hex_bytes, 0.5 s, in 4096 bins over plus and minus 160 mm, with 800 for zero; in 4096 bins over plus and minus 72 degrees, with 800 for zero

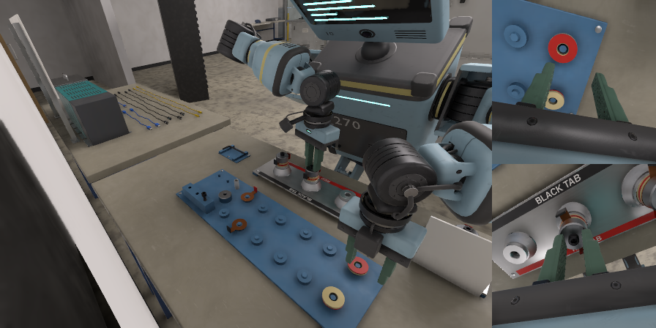R 158 378 567, 0 100 1, -48 -1 88, 21. L 189 408 270, 1 100 0, 68 0 -74, 48. Base. Camera 1347, -4 54 84, 100 7 0

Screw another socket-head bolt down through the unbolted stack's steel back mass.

8008008008047FD162CF28008008008008008008FA800800800
